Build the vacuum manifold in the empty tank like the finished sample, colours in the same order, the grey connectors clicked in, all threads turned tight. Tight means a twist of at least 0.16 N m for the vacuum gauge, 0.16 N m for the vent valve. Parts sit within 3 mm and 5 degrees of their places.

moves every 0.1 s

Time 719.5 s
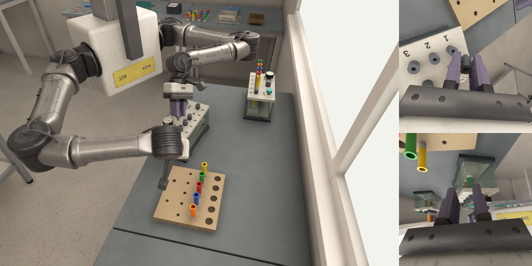C543 R485647381502586552400502501024e403612358 L484639426499587450428465440018e549604499

R532521452469497500500 L526512549530500499500
R530522456470497500500 L525514546529500499500
R527525461472497501500 L522517540526499499500
R518523473479498501500 L514518527519499499500
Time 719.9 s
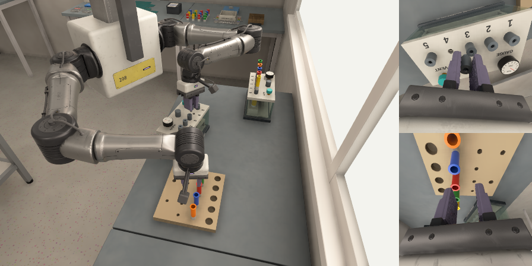C543 R498657363500599512400501496032e416608362 L494645445500599489428492431018e552602508

R509519486487498500500 L506516513512500499500e501502500
R502512494 L501510504506500500500
L500504500502500500500
R500502500499500500500
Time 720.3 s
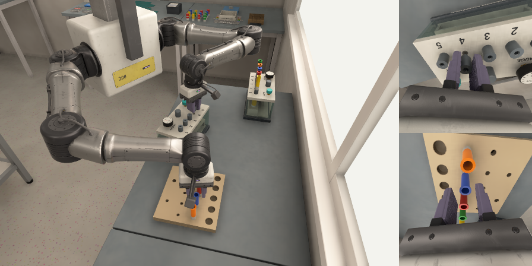C543 R500662359500600501400500494032e419609363 L496650449500600500428500430018e552603508

hold
hold
R500507500 L500502500
R500515500 L500504500500499500500
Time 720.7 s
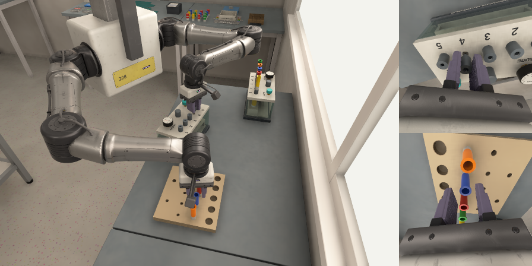C543 R500663359500600500400500494032e419609363 L496650449500600500428500431018e552603508

R500518501 L500505501501492501500
R500516501500500500480 L500504501500485501500
R500509500 L500504500500481500500
L500503500500481500500
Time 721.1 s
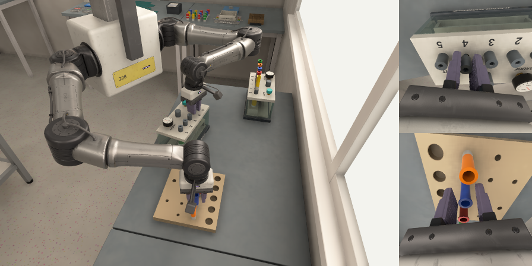C543 R500669359500600500400500494032e419612363 L496652449499600500442500418018e553604508

L500503500500481500500
R500500500 L500503500500481500500
L500502500500480500500
L500501500500482500500
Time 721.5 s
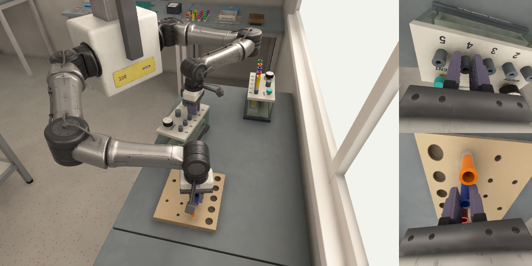C543 R500669359500600500400500494015e419612363 L496653449499600500468500405018e553605508

L500501500500489500500
hold
hold
hold
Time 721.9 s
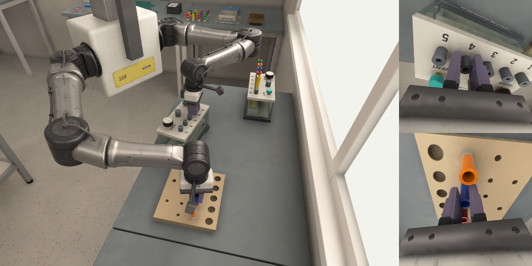C543 R500669359500600500400500494015e419612363 L496653449499600500478500403018e553605508

L500503500
L500507500
L500510500
L500513500
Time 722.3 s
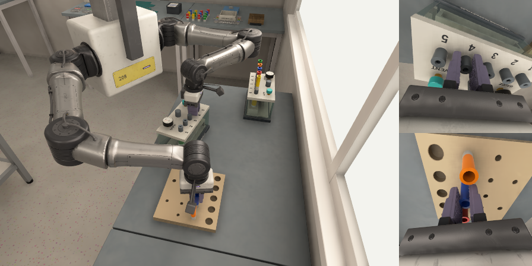C543 R500669359500600500400500494015e419612363 L496654449499600500477499403018e553606508

L500515500
L500517500
L500518500
L500517500
L500511500e501503501
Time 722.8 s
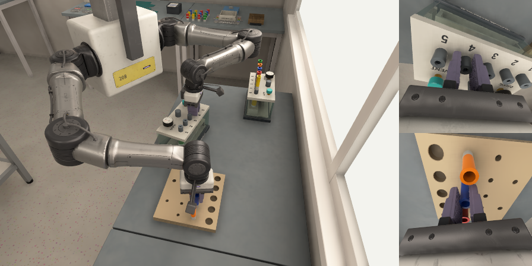C543 R500669359500600500400500494015e419612363 L496654449499600500477500403018e553606508

L500505500
L500502500
L500499500
L500498500
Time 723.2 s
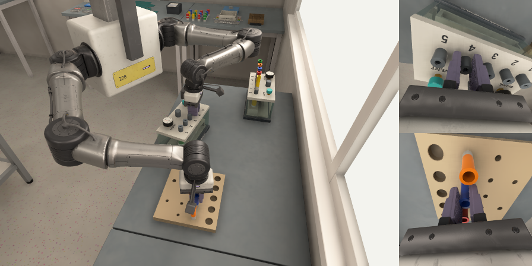C543 R500669359500600500400500494015e419613363 L496654449499600500477500403018e553605508

hold
hold
hold
L500499500500500500510
L500499500500500500509
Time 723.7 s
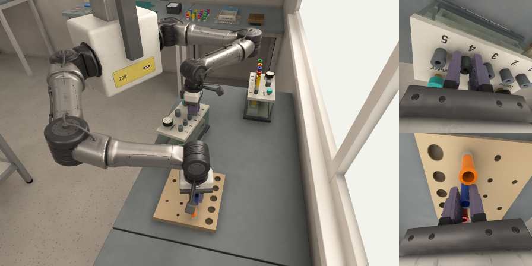C543 R500669359500600500400500494015e419612363 L496654449499600500478500403018e553605508

hold
hold
hold
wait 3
R500488500500499500500 L501490500
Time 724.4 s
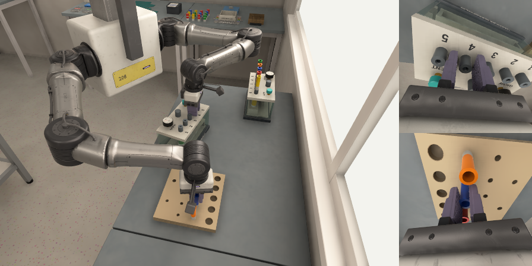C543 R500669359500600500400500494015e419612363 L496654449499600500478500403027e553605508

R500473501500497500500 L502479500
R500456507500492500500 L511476500
R499447515500488500500 L522480500
R498447530500486500500 L539486501
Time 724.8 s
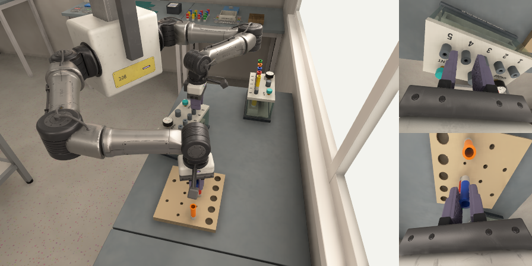C543 R500652362500600500401500483015e418604362 L500645449499600500478500403027e554600511

R497454542500485500500 L554492501
R496465553500484501500 L562497502
R495474559501484501500 L563499502500500499500e505499529
R494483562501485500500 L562500502
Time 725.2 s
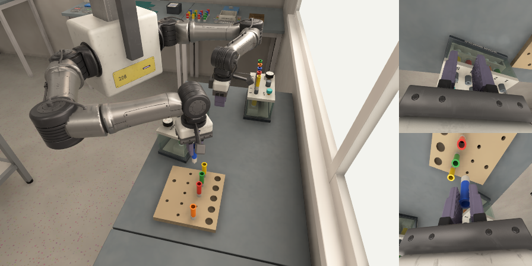C543 R498636383500600499408500461015e419596363 L525642450499600500478500403027e556600525

R494488564501485500500 L559500501
R495492565500485501500 L546500501
R495493566500485501500e524490512 L531500500
R495494566501485500500e526490514 L515500500
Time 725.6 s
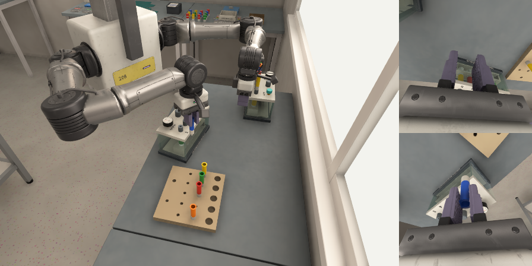C543 R495632411500600499419499442015e426593367 L545642451499600500478500403027e557601531

R495496565501485500500
R495499560501486500500 L500500500
R496503552501488500500 L500500500
R497507534501492500500
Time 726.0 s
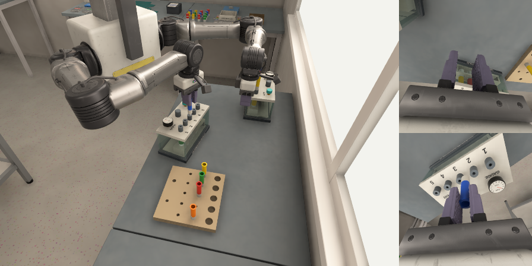C543 R493631436500600500433500426015e438590375 L547642451500600500477500403027e557601531

R498510516500495500500
R499508505
hold
hold
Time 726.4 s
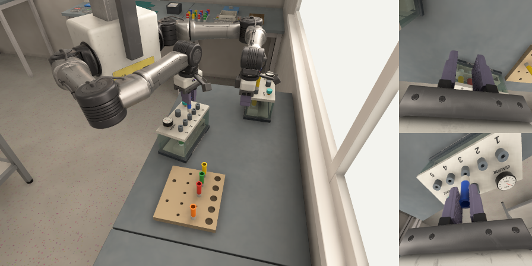C543 R492634440500600500436500423015e441592376 L546642450500600500478500403027e557601531

hold
R501502499
R501504499500499501500
R500505500500492501500
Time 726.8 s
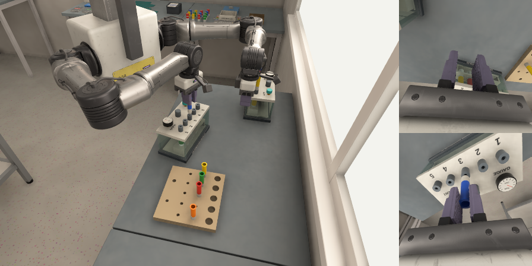C543 R492635440500600500437500422015e441592376 L546642450500600500477500403027e557601531

R500504500500485500500
R500503500500482500500
R500503500500482500500
R500504500500482500500
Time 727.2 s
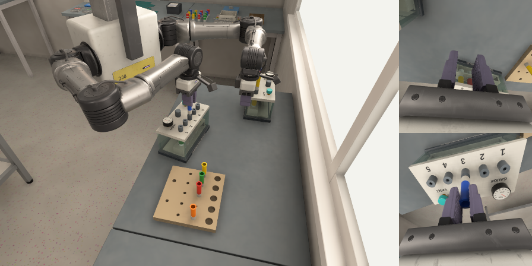C543 R492636440500600500460500408015e442594376 L546642450500600500477500403027e557601531

R500505500500483500500
R500504500500489500500
R500503500
R500502500
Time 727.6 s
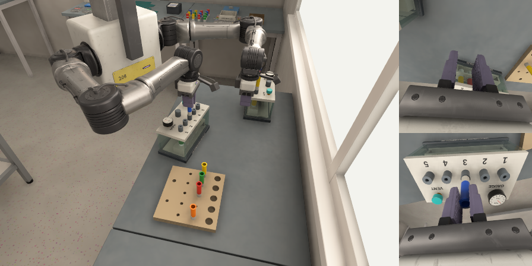C543 R492638440500600500472500404015e442596376 L546642450500600500478500403027e557601531

hold
hold
R500501500500500500510
R500501500500500500508
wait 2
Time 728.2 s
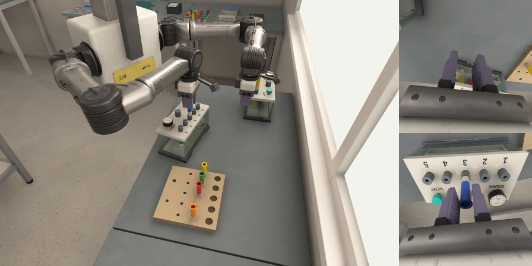C543 R492638440500600500472500404025e442596376 L546642450500600500478500403027e557601531

hold
hold
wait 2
R500488500
R500478498
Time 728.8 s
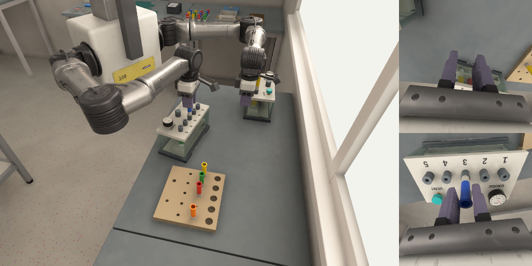C543 R492637440500600500472500404023e442596376 L546642451500600500478500403027e557601531

R502478490e493486497
R504486480500501500509e488490493
R507494463500510500500
R510501448500521500500
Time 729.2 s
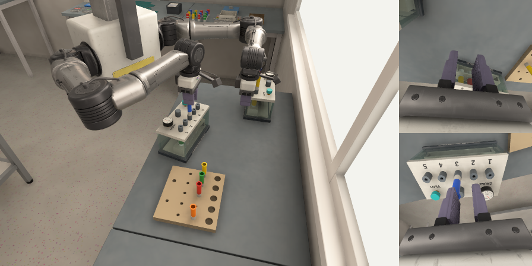C543 R494630431500600500467500406023e437591373 L546642451500600500478500403027e557601531

R511508439500528500500
R511511438500531500500
R512513438500533500500
R512517440500533500500
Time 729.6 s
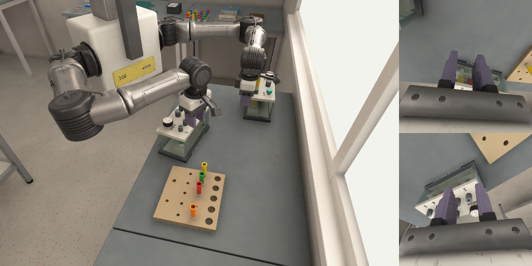C543 R499634405500600501429500429032e427595367 L546642450500600500478500403027e557601531

R511525443499532500500
R510533448499532500500
R508544460500532500500
R506550472499530499500
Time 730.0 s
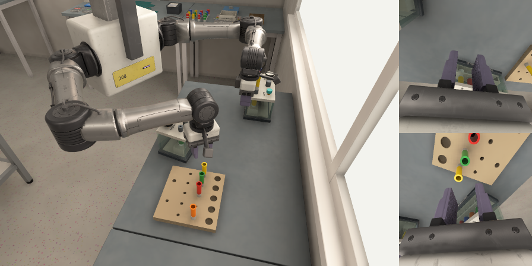C543 R504648383499600501405500470032e424603365 L546642450500600500478500403027e557601531

R503544486499523499500e500517499
R501532496500515499500e500512500 Le500502499
R500516500500507500500
hold
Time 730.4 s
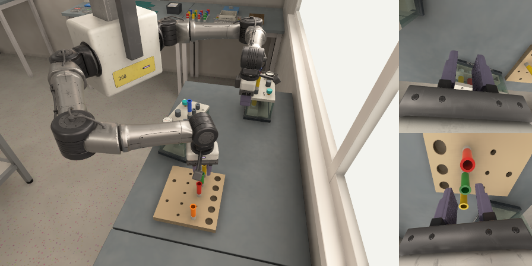C543 R504662379500600500400500494032e424609365 L546642450500600500477500403027e557601531

hold
hold
R500508500
R501516500
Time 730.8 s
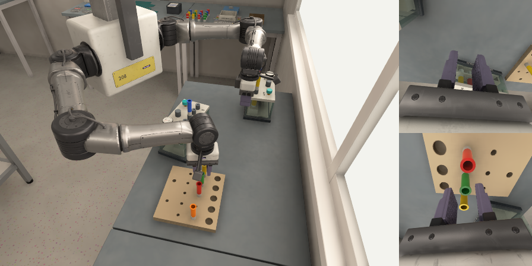C543 R505663379500600500400500494032e424609365 L546642450500600500477500403027e557601531

R500519501
R500515501
R500509500
hold
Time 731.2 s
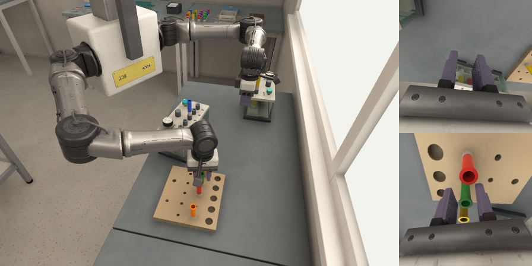C543 R505669380500600500400500494032e425613365 L546642451500600500478500403027e557601531

hold
R500500500500500500480
hold
hold
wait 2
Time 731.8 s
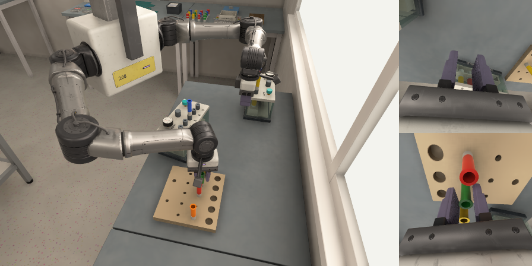C543 R505669380500600500400500494020e425613365 L546642450500600500478500403027e557601531

hold
hold
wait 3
R500489500500499500500
R499476502500496500500
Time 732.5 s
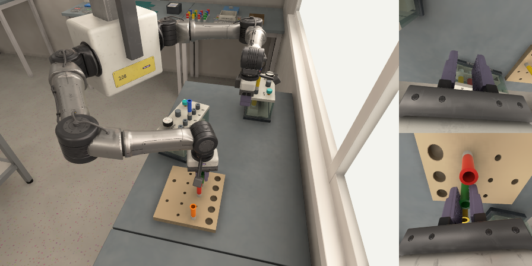C543 R505668380500600500400500494015e425612365 L546642451500600500478500403027e557601531

R496464510500489500500
R491458520500483500500
R486458532500479500500
R482462540500478500500
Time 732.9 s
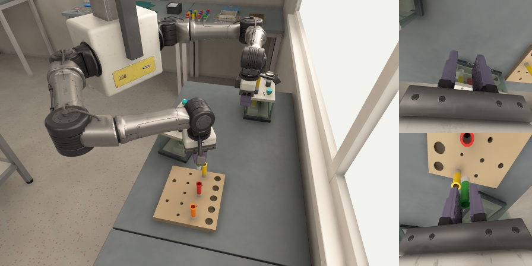C543 R501651388500600500404500472015e423604364 L546642450500600500477500403027e557601531

R479467545500478500500
R478470548501478501500
R478472549501477501500
R479473548500478501500e507482505
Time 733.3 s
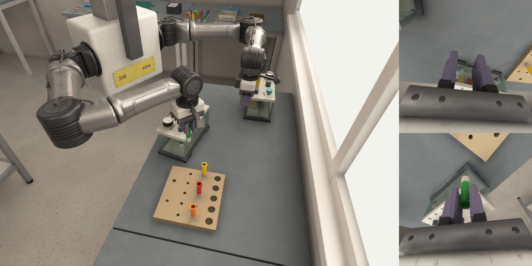C543 R491638407500600500419500442015e422597364 L546642450500600500478500403027e557601531

R482480542500481501500e508486505
R485488535501485500500e508491505
R491500522501490500500
R496507510501494500500
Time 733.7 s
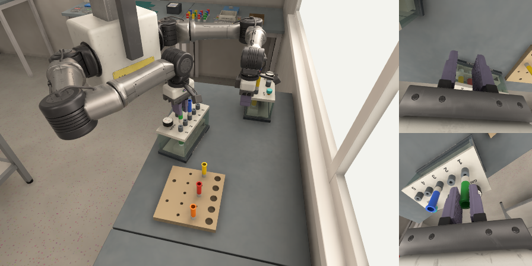C543 R485632422500600500434500425015e425592366 L546642451500600500478500403027e557601531

R499507503
hold
R500500500
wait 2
R500503500
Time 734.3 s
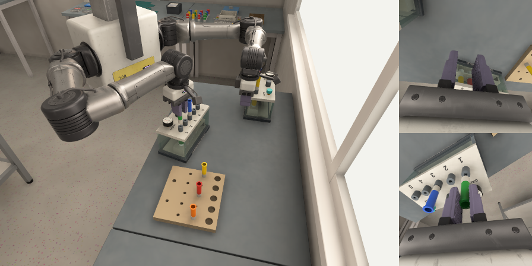C543 R485634423500600501436501423015e425594366 L546642450500600500477500403027e557601531

R500505500500499500500
R500505500500492501500
R500504500500485500500
R500504501500482500500
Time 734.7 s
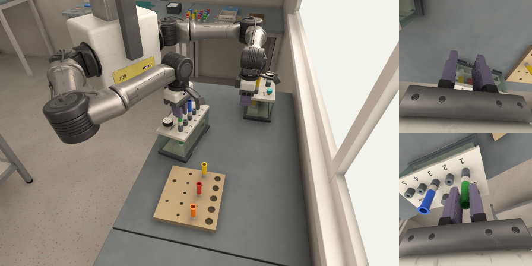C543 R485636423500600501448501415015e425595366 L546642450500600500478500403027e557601531

R500504500500482500500
R500503500499482500500
R500504500500483500500
R500504500500489500500
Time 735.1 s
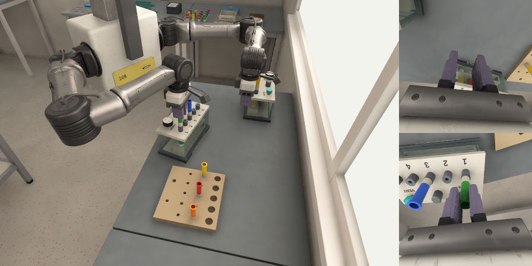C543 R484638423500600500471500404015e426597366 L546642451500600500478500403027e557601531

R500504500500496500500
hold
R500501500
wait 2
R500501500500500500510
R500501500500500500508
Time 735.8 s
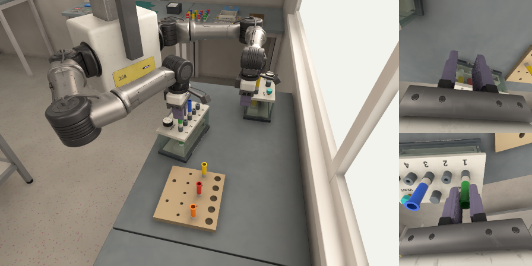C543 R485638423500600500472500404015e426598366 L546642450500600500478500403027e557601531

hold
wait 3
R500500500
hold
hold
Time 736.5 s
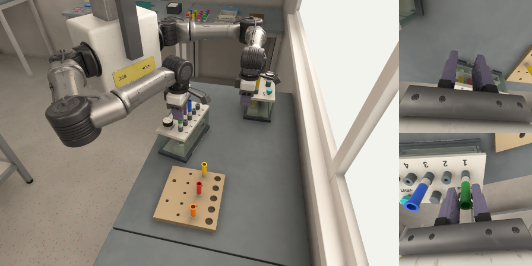C543 R484639423500600500472500404023e426598366 L546642450500600500478500403027e557601531

R500489500
R500480499
R502479493
R505485485
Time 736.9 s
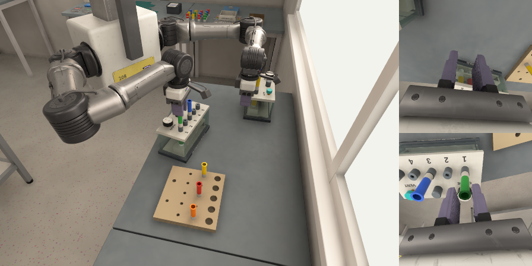C543 R485632422500600500472500404023e425595366 L546642450500600500478500403027e557601531

R510492469500502500500e489495496
R515500454500503500509
R517506445500504500500
R518511443500505500500
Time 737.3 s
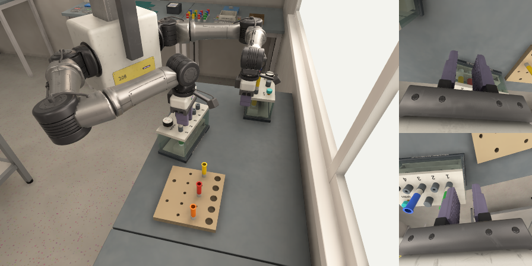C543 R491631404500600501469500405027e420595364 L546642450500600500478500403027e557601531

R519515443499505500500
R518518444499505500500
R517527447499505499500
R515536452499505499500
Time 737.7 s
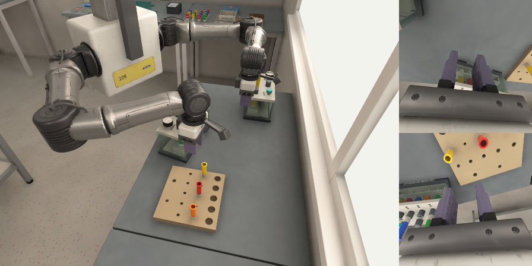C543 R499639380500600500462500408032e419601363 L547642450500600500478500403027e557601531

R511546465499505500500
R508549477500504500500
R504542489500503499500
R501530496499502499500e502512501
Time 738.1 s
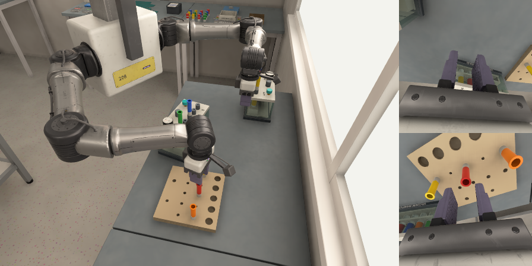C543 R502658369500600501456501410032e421610364 L546642451500600500477500403027e557601531

R500515500e499503500
R501505500
R500501500
hold
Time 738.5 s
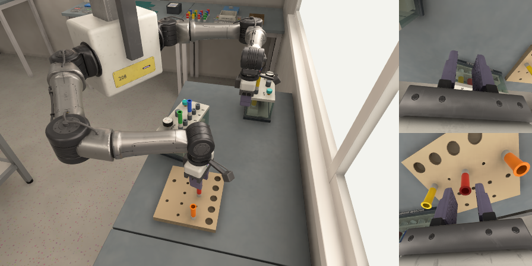C543 R502662369500600500455500410032e421611364 L546642451500600500478500403027e557601531

R500502500
R501508500
R500515501
R500517501
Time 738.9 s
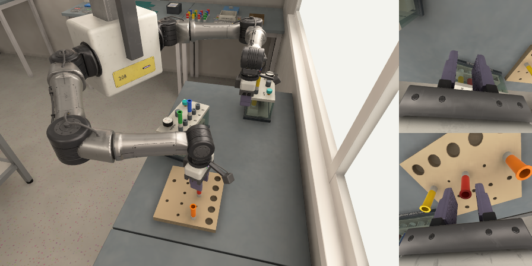C543 R503665369500600500455500410032e421613364 L546642450500600500478500403027e557601531

R500515500
R500509500
R500504500
hold
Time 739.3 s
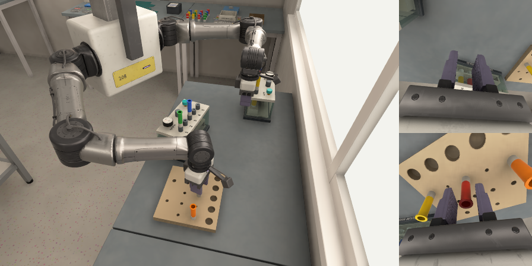C543 R503669369500600500455500410032e421615364 L546642450500600500478500403027e557601531

R500500500500500500480
hold
hold
hold
hold
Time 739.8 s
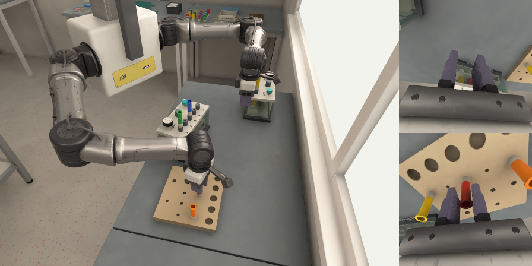C543 R503669369500600500455500410018e421615364 L546642450500600500477500403027e557601531

hold
hold
hold
R500488500500501500496
R500473500
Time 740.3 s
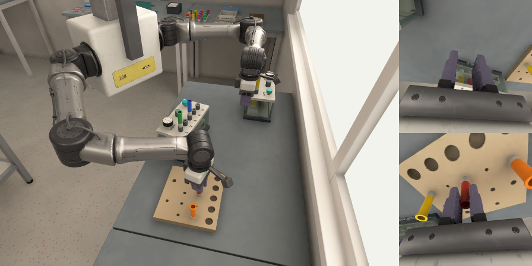C543 R502668369500600500455500411015e421614364 L546642451500600500478500403027e557601531

R500455501500502500500
R500444503500503500500
R500438507500503500500
R499437512500503501500
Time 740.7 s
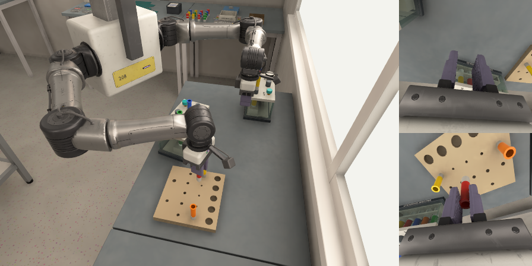C543 R502645371501600500452500412015e421603363 L546642450500600500478500403027e557601531

R499439519500503501500
R499442526500503500500
R498449536501503500500
R497457545501503500500e509472509
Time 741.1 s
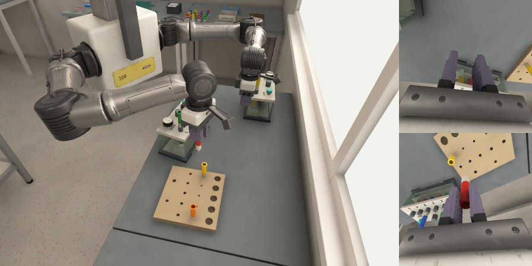C543 R502620382500600500448500415015e423591366 L546642450500600500478500403027e557601531

R497469554500504500500e508468511
R496480559500504500500e510472512
R496491562501503500500e515481513
R496498564501503500500
